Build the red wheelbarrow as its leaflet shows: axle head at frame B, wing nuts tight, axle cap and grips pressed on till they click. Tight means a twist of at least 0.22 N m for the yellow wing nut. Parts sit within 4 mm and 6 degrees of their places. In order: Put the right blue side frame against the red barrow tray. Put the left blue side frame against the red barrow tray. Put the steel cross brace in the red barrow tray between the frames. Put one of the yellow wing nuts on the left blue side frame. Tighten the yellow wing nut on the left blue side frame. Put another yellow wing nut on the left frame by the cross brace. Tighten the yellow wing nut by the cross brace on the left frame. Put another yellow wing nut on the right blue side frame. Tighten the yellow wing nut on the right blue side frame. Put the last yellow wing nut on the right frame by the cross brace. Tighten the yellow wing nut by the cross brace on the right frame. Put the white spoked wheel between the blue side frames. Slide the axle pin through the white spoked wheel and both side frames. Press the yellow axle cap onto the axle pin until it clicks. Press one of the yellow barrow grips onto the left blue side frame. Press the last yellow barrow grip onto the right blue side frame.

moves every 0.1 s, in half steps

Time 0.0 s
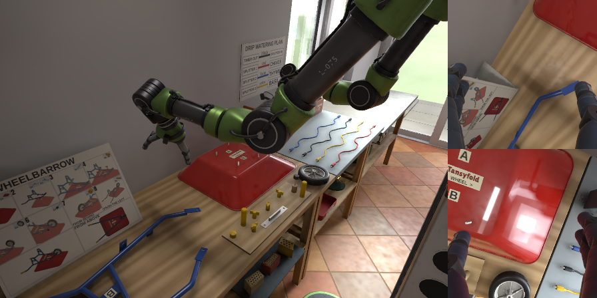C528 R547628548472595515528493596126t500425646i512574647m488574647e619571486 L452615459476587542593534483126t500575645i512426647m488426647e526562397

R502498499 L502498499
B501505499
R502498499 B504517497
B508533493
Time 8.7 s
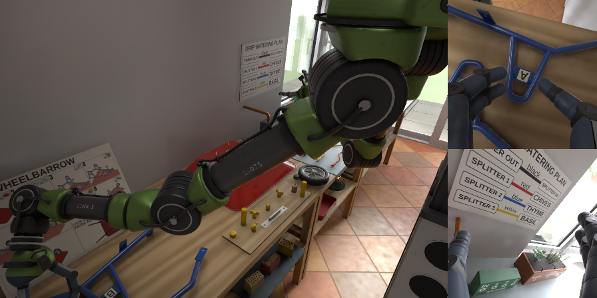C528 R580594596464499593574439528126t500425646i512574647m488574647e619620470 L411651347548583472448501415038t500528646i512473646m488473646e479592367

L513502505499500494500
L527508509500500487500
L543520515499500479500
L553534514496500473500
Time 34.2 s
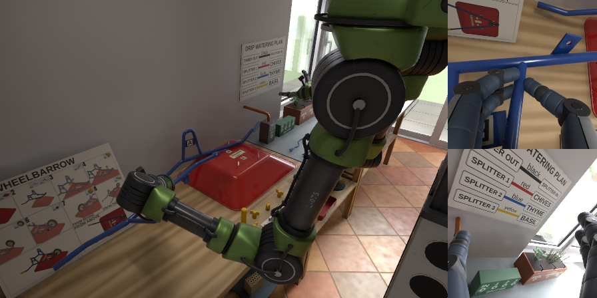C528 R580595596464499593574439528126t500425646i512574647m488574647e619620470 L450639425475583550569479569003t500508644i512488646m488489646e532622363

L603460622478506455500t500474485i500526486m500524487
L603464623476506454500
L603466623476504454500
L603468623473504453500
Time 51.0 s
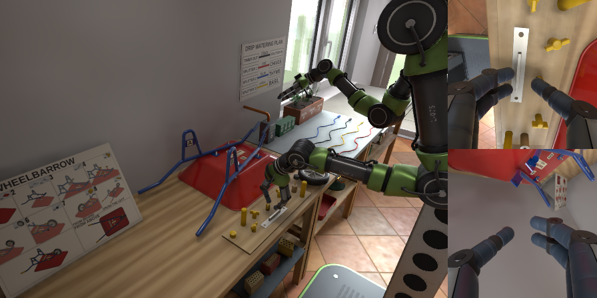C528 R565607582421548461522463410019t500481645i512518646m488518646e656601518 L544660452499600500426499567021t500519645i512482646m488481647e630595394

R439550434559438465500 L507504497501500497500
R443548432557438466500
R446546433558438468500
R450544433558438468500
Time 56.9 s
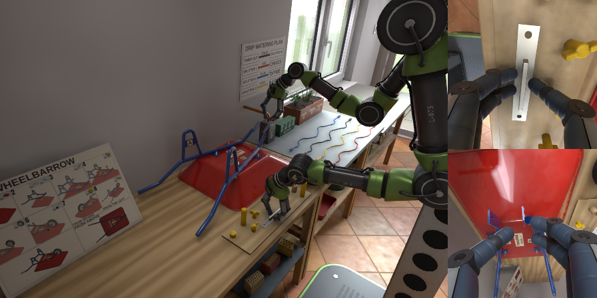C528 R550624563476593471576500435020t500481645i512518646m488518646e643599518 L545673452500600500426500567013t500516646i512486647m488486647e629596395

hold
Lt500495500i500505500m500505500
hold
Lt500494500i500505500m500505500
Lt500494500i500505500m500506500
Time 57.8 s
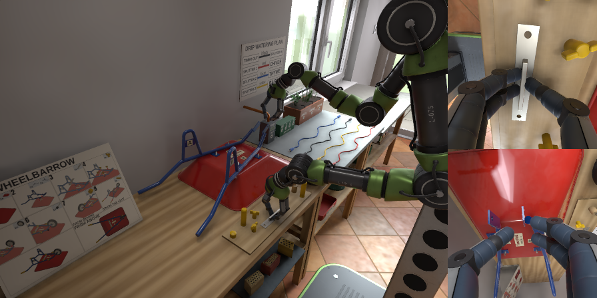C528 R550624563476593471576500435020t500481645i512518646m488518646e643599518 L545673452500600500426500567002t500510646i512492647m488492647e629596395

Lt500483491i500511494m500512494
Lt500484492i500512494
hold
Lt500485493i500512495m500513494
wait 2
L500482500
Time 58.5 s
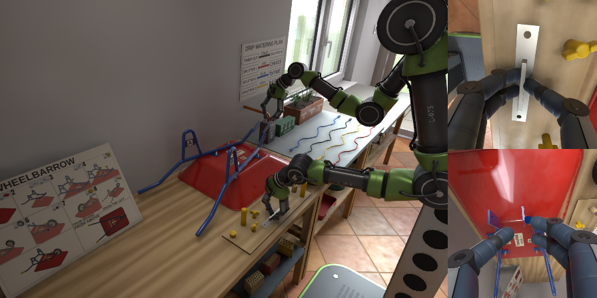C528 R550624563476593471576500435020t500481645i512518646m488518646e643599518 L545673452500600500426500567000t500509645i512491646m488492647e629596395

L499462503
L500442509498504501500
L504430518497512499500
L508420545495530498500
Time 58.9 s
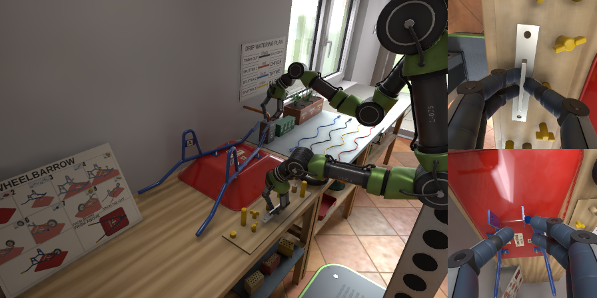C528 R550624563476593471576500435020t500481645i512518646m488518646e643599518 L545666453500600500427500568000t500509645i512491646m488492647e629596394

L513412574494550496500
L512410599494566496500
L509412616494578496500
L496418626493582499500
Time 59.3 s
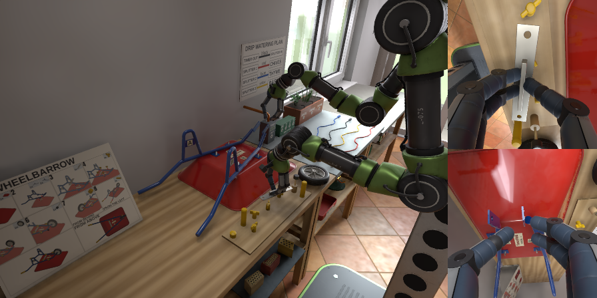C528 R550624563476593472576500435020t500481645i512518646m488518646e643599518 L546653466501600496450504587000t500509645i512491646m488492647e619599395

L481422631494584501500
L459432633495582503500
L438440630496578502500
L416448622496572502500
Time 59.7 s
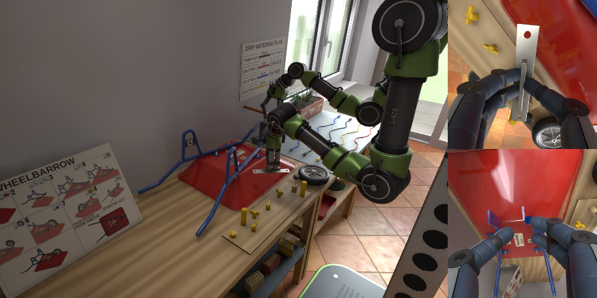C528 R550624563476593472576500435020t500481645i512518646m488518646e643599518 L541642486497600493492507599000t500509645i512491646m488492647e601604410

L399454613498564501500
L384460600499560498500
L374466589501556497500
L364472578503556496500
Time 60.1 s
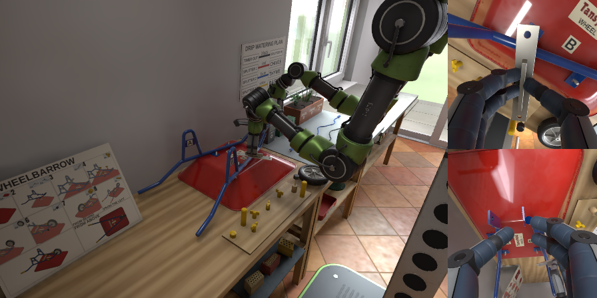C528 R550624563476593472576500435020t500481645i512518646m488518646e643599518 L524636503495600492525509596000t500509645i512491646m488492647e581602430

L363478570504558494500
L377492563507562492500
L400508555510560489500
L437530539511546490500
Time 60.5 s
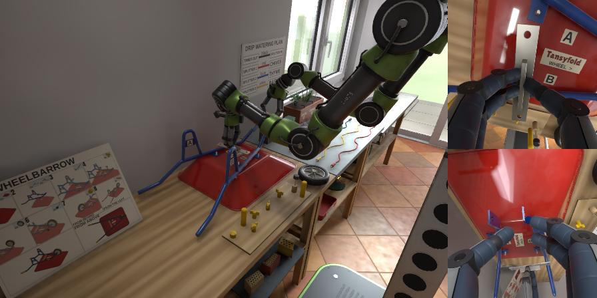C528 R550624563476593472576500435020t500481645i512518646m488518646e643599518 L506634512497600495551506586000t500509645i512491646m488492647e561592445

L466544523508528494500
L489550510
L499546503
L502530499
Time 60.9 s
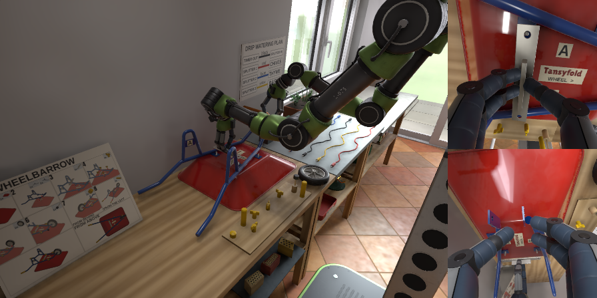C528 R550624563476593472576500435020t500481645i512518646m488518646e643599518 L500642517500600500565500576000t500509645i512491646m488492647e556588448

Lt500486494i500513494
hold
hold
hold
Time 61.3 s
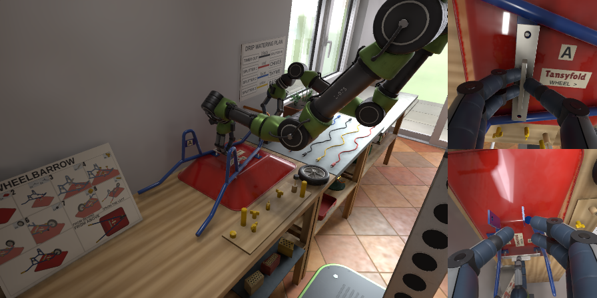C528 R550624563476593471576500435020t500481645i512518646m488518646e643599518 L500644517500600500565500576001t500509645i512491646m488492647e556589448

hold
L502500499497502499500
L501504497
L499506498495502498500
L499506498
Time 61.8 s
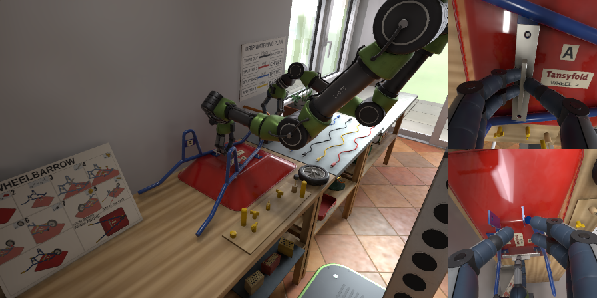C528 R550624563476593471576500435020t500481645i512518646m488518646e643599518 L500645517501600498566501576001t500509645i512491646m488492647e555588449

L502506499
L502506499
L504508498
L503510496
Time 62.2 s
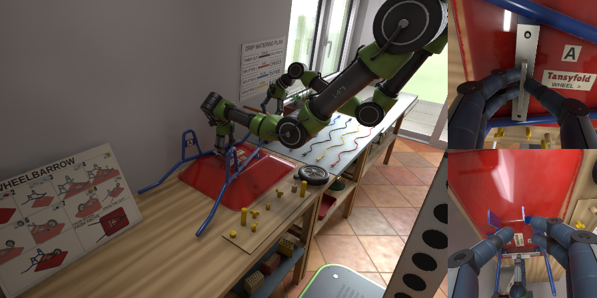C528 R550624563476593471576500435020t500481645i512518646m488518646e643599518 L500646517501600497566501575001t500509645i512491646m488492647e555587450

L501510497
L502512499
L502512499
L502512499
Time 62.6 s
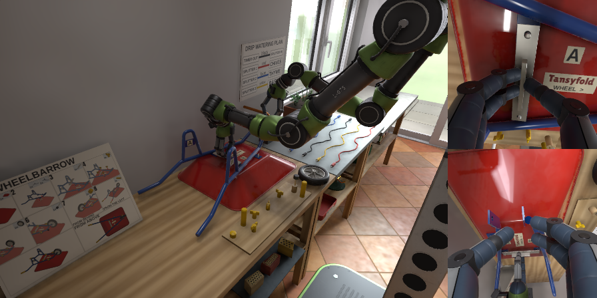C528 R550624563476593471576500435020t500481645i512518646m488518646e643599518 L500648517501600497566501575001t500509645i512491646m488492647e555587450

L502510499
L502508499
L502504499
hold
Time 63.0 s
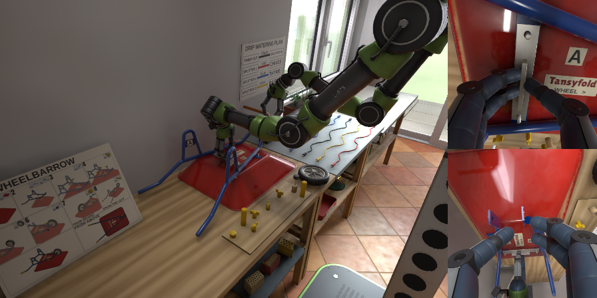C528 R550624563476593472576500435020t500481645i512518646m488518646e643599518 L500650517501600497566501575000t500509645i512492646m488492646e555587450

hold
Lt500493497i500507497m500507497
Lt500499500i500500501m500500501
Lt500501500i500498500m500498500
Lt500503500i500497500m500497500
Lt500504499i500496499m500496499
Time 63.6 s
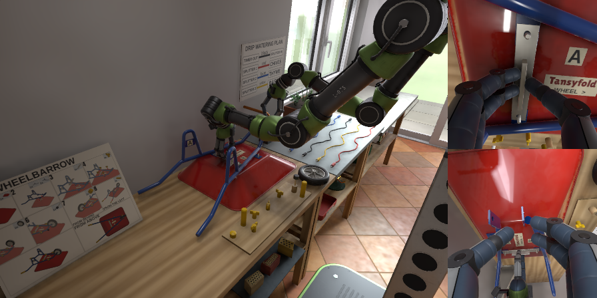C528 R550624563476593471576500435020t500481645i512518646m488518646e643599518 L500650517501600497566501575005t500511645i512489646m488489647e555587450

Lt500509500i500492500m500492500
L501500497t500511500i500490500m500490500
Lt500508500i500490500
Lt500504500i500495500
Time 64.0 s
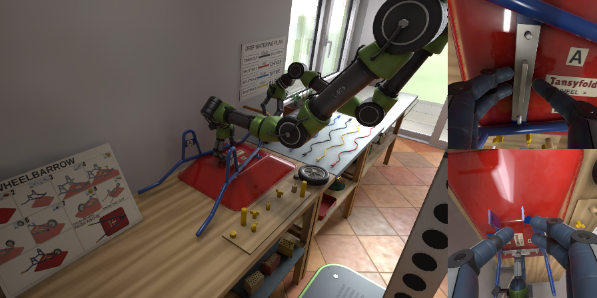C528 R550624563476593471576500435020t500481645i512518646m488518646e643599518 L500650517501600497566501575025t500522645i512480646m488480647e555587450

hold
hold
hold
R498510496 L502480499
R496522491 L501462502
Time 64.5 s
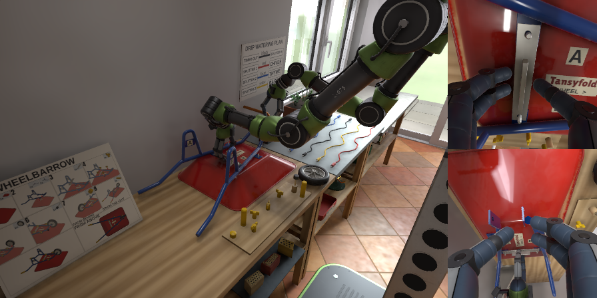C528 R550625563476593472576500435020t500481645i512518646m488518646e643599518 L500649517501600497566501575026t500522645i512479646m488479647e555587450

R494534487 L499442503503502501500
R493538486 L499434503504506503500
R491538486 L503436501514518515500
R491538486 L512448497522532527500
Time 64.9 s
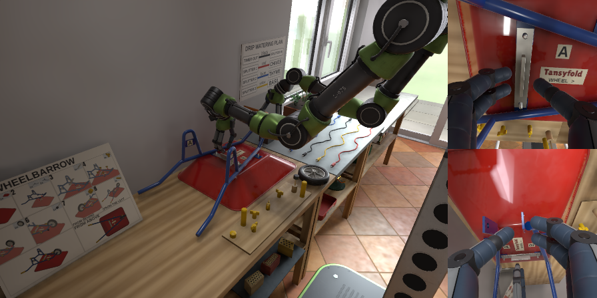C528 R548631561476593471576500435020t500481645i512518646m488518646e644599517 L500640517497600501569501572026t500522645i512479646m488479647e555588449

R492536488 L532468487526546541500
R495532489 L549482477524556551500
R498522492 L568492465518562556500
L579494456512564558500
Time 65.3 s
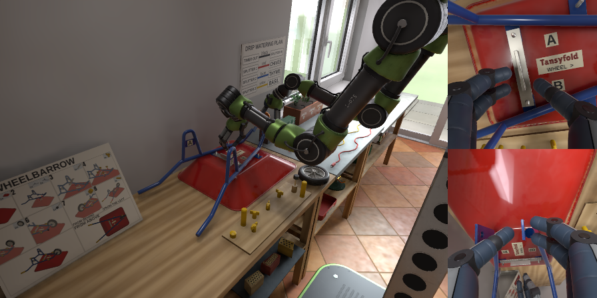C528 R547635559476593471576500435020t500481645i512518646m488518646e644600516 L506637514474595518585514550026t500522645i512479646m488479647e567596440

L587494445505564557500
L591494435499566558500
L589492426492566557500
L586490421485566556500
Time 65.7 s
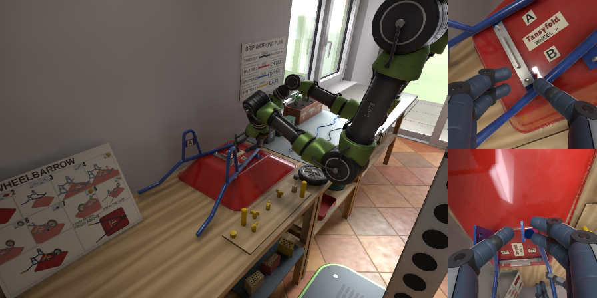C528 R547636559476593471576500435020t500481645i512518646m488518646e644600515 L519636505454583531589542519026t500522645i512479646m488479647e586603426

L581488415479566554500
L573488412474566552500
L563492410470566550500
L553494411465564548500
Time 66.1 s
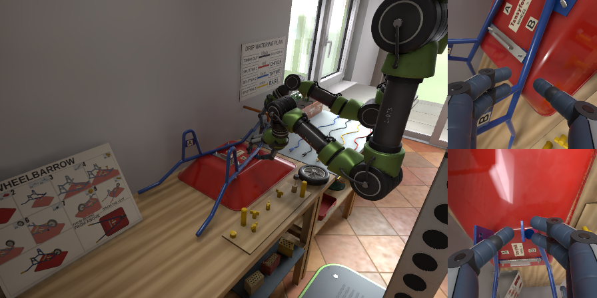C528 R547636559476593471576500435020t500481645i512518646m488518646e644600516 L530634491445573539574565482026t500522645i512479646m488479647e600604411

L542502411459564544500
L532508414455564539500
L523518418450564535500
L513528421446562530500
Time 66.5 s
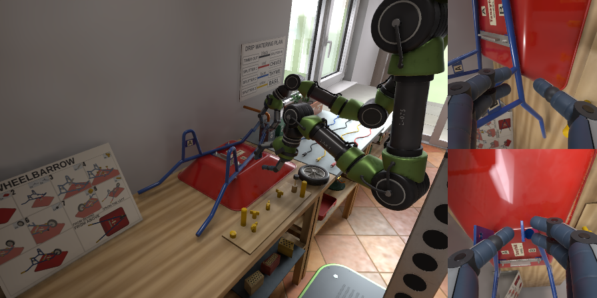C528 R547636559476593471576500435020t500481645i512518646m488518646e644600516 L534635478443571542546569444026t500522645i512479646m488479647e609602399

L506542424441560526500
L499552428439560520500
L491562431435560513500
L488570433435558507500
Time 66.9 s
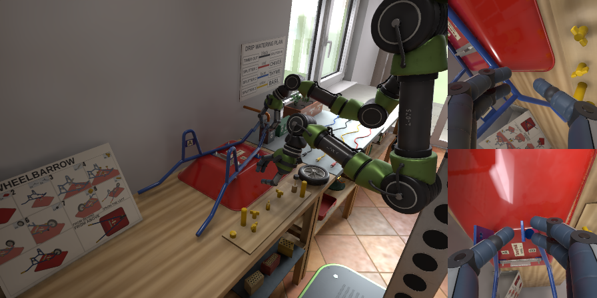C528 R547636559476593471576500435020t500481645i512518646m488518646e644600516 L534644467448578536515550415026t500522645i512479646m488479647e613600394

L483576433432556501500
L483578433434554496500
L489570434437548493500
L495556438444542489500
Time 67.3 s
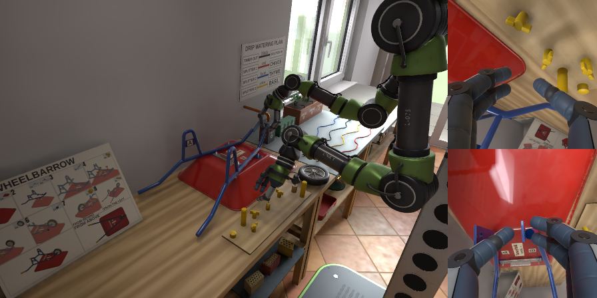C528 R547636559476593472576500435020t500481645i512518646m488518646e644600516 L532655458457587523492521403026t500522645i512479646m488479647e612601396

L502536448455534490500
L506518457468524493500
L507508472480514496500
hold
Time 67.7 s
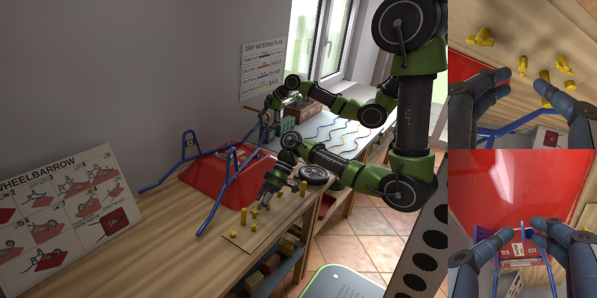C528 R547636559476593472576500435020t500481645i512518646m488518646e644600516 L532659450464593510476501403026t500522645i512479646m488479647e613601396

hold
hold
hold
L496514502
L491530504503498501500
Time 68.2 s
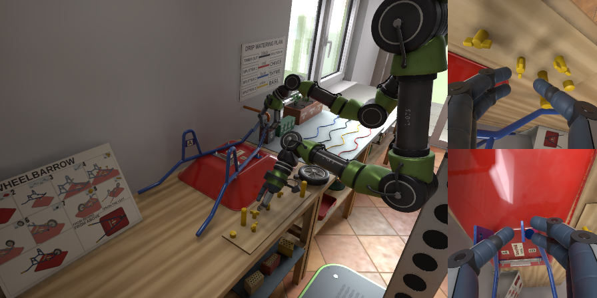C528 R547636559476593471576500435020t500481645i512518646m488518646e644600516 L532660450464593509476500403026t500522645i512479646m488479647e612601396

L485546505
L481552507
L480548505500498500500
L484540503
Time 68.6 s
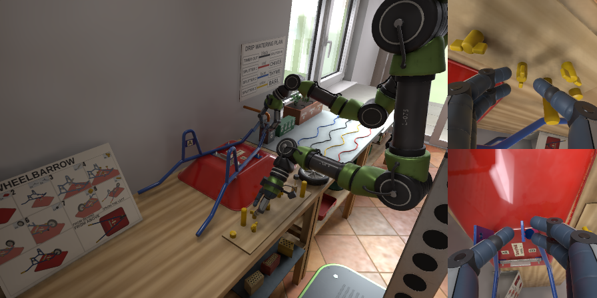C528 R547636559476593472576500435020t500481645i512518646m488518646e644600516 L529667451464593509477501403026t500522645i512479646m488479647e611602399

L490526503
L496514500
hold
hold
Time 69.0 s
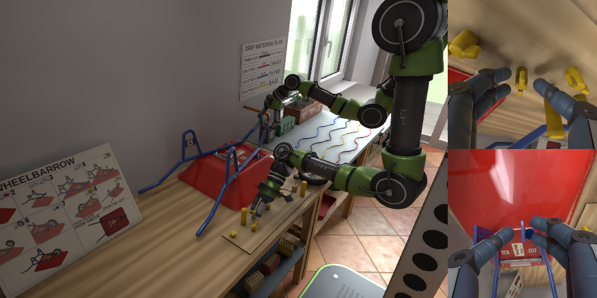C528 R547636559476593472576500435020t500481645i512518646m488518646e644600516 L528671451464593509477500403026t500522645i512479646m488479647e610602401

hold
Lt500497501i500503501m500504500
Lt500496501i500504501m500505500
Lt500496500i500504500m500505500
Lt500494500i500506500m500505500
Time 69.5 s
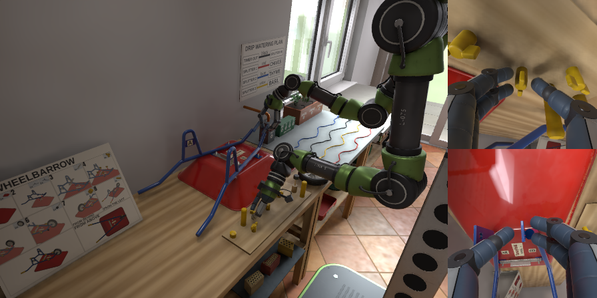C528 R547636559476593471576500435020t500481645i512518646m488518646e644600516 L528671451464593509477500403020t500519646i512482647m488483647e610602401

Lt500494500i500506500m500505500
Lt500495500i500505500m500505500
Lt500494500i500506500m500505500
Lt500494500i500506500m500505500
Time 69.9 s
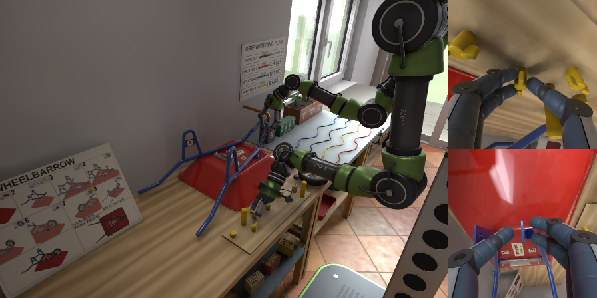C528 R547636559476593471576500435020t500481645i512518646m488518646e644600516 L528671451464593509477500403009t500513646i512487647m488488647e610602401

Lt500498499i500502499m500501499
Lt500493496i500506497m500505497
Lt500487493i500510495m500510495
Lt500484492i500513494m500513495
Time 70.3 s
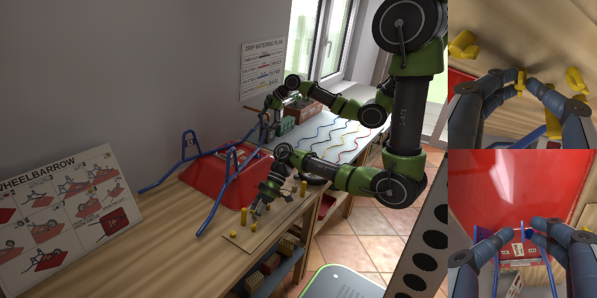C528 R547636559476593471576500435020t500481645i512518646m488518646e644600516 L528671451464593509477500403006t500512645i512488647m488489646e610602401

hold
hold
Rt500505500i500496500m500496500 L502480499t500488495i500511496m500510496
L501462502t500490496i500509496m500508497
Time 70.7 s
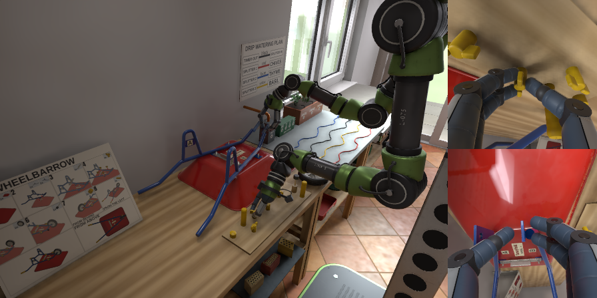C528 R547636559476593471576500435018t500482645i512518646m488518646e644600516 L528671451464593509477500403006t500511645i512488647m488489646e610602401

Ri500495500m500495500 L500444504500502500500
Rt500505500i500495500m500495500 L502434513500504500500
Rt500505500i500495500m500495500 L506428539504510500500
Ri500495500m500495500 L511426570507518501500
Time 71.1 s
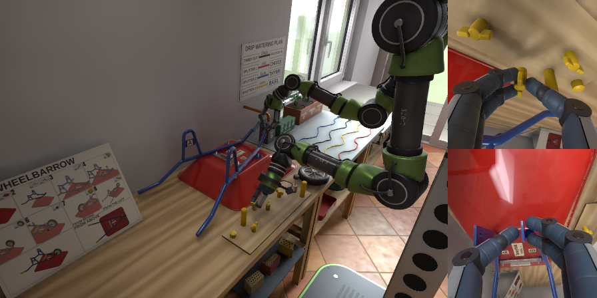C528 R547636559476593471576500435006t500488645i512512647m488512647e644600516 L528661453464593510475501403006t500511645i512488647m488489646e610602400

Rt500505500i500495500m500495500 L516426603512526503500
Rt500505500i500495500m500495500 L522430625514532507500
Rt500501500i500495500m500495500 L524434639515534508500
Rt500511494i500491496m500491496 L523438646516532510500t500489495i500511496m500510496
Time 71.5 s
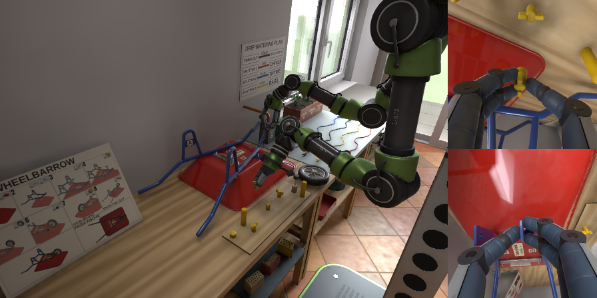C528 R547636559476593472576500435000t500491646i512508647m488508647e644600516 L531650471464591521461506408006t500511645i512488647m488489646e605603403

Rt500522486i500483490m500483490 L519442651511528510500t500487494i500512495m500511495
Rt500531478i500477485m500476485 L515448652506524508500t500486494i500513495m500512495
Rt500529480i500477486m500477486 L512450656498520505500
Rm500476487 L511452657492516502500t500490496i500509496m500508497
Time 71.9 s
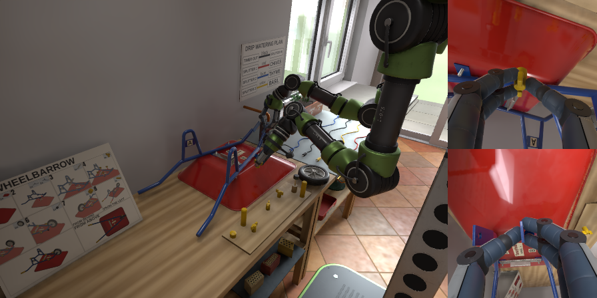C528 R547636559476593471576500435000t500494644i512507646m488507646e644600516 L533642494463588530449507415005t500511645i512488647m488489646e597604415

Rt500527482 L514454651487512495500
L517462638482508491500
R502498499 L516486608484506490500
L515512573488504493500
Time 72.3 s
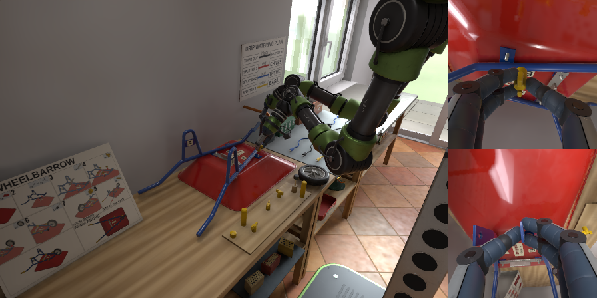C528 R547636559476593471576500435000t500494644i512507646m488507646e644600516 L535636517467591524444502417006t500511645i512488646m488489646e590602437

L510532540
L506538517496502497500
L503530505
L502516499
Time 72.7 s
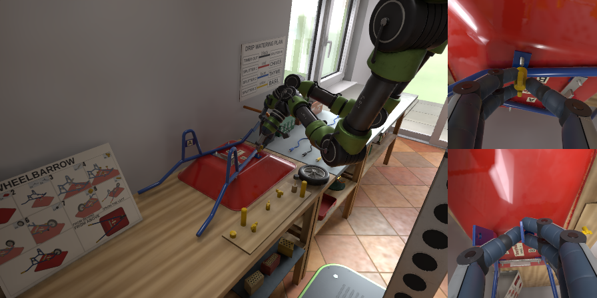C528 R547636559476593471576500435000t500494644i512507646m488507646e644600516 L536642522469593521443500418006t500511645i512488646m488489646e588600442

hold
hold
hold
L501500497
L499502498504500500500
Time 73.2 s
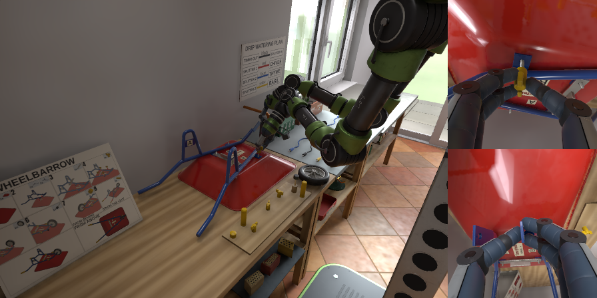C528 R547636559476593471576500435000t500494644i512507646m488507646e644600516 L536643522469593522443500418006t500511645i512488646m488489646e588600442

L496506497508498498500
L496506497
L496506497
L500506500
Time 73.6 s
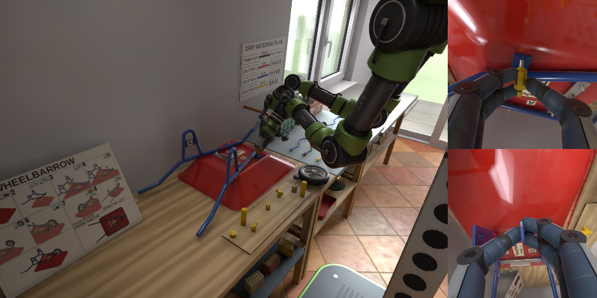C528 R547636559476593471576500435000t500494644i512507646m488507646e644600516 L535644522470592524444503417006t500511645i512488646m488489646e588600441

L502508499
L502510499
L502512499
L502512499
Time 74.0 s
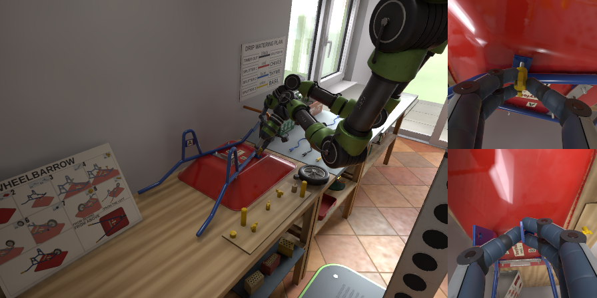C528 R547636559476593471576500435000t500494644i512507646m488507646e644600516 L536645522470592524444503417006t500511645i512488646m488489646e588600441

L502516499t500489495i500510496m500510496
L502516499t500487494i500512496m500511495
L500510500t500490496i500509497m500509496
Rt500527483i500476487m500475486 Li500510497
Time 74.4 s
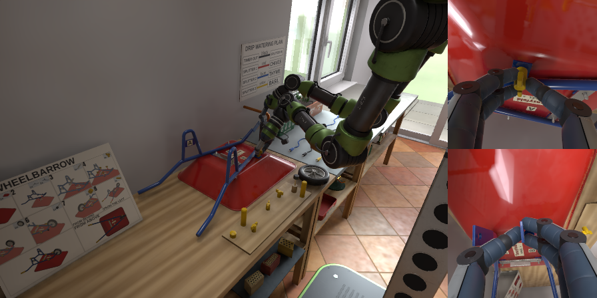C528 R547636559476593471576500435000t500494644i512507646m488507646e644600516 L536647522470592524444503417006t500511645i512488646m488489646e589601440

Lt500488495i500511496m500511496
Lt500487494i500512495m500512495
Lt500486494i500513495
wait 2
L497502499500532500500
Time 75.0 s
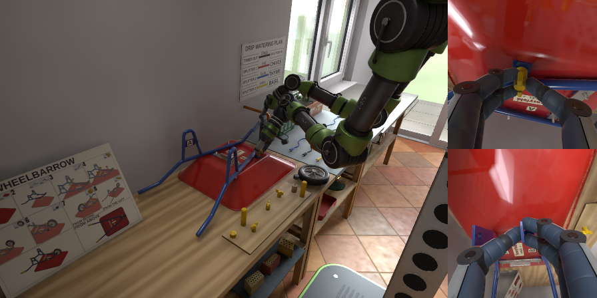C528 R547636559476593471576500435000t500494644i512507646m488507646e644600516 L536647522470592524444503418005t500511645i512488646m488489646e589601440

L497502499500562500500
L495502498500588500500
L495502498501598502500
L495502498501602502500
